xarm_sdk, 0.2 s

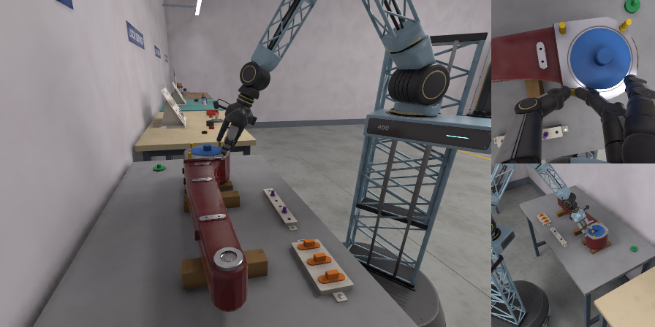R 508 -513 176, 25 -30 -92, -75 -66 1, 5, tips 0 -16 175, 30 99 175, 0 12 177, -30 95 176. Camera 1149 125 441, -72 -60 -34, -64 76 1
arm.set_servo_cartesian([508.1, -512.7, 176.2, 179.1, -23.0, -48.0])
arm.set_gripper_position(27)
arm.move_thumb(0.0, -15.7, 174.6)
arm.move_index(30.3, 98.9, 175.2)
arm.move_middle(0.0, 12.4, 176.9)
arm.move_ring(-30.3, 94.7, 176.3)

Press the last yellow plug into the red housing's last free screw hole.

arm.set_servo_cartesian([508.2, -512.7, 168.1, 179.1, -22.9, -47.9])
arm.set_gripper_position(0)
arm.move_thumb(0.0, 5.0, 164.6)
arm.move_index(30.3, 98.7, 175.3)
arm.move_middle(0.0, -19.7, 159.6)
arm.move_ring(-30.3, 95.1, 176.3)
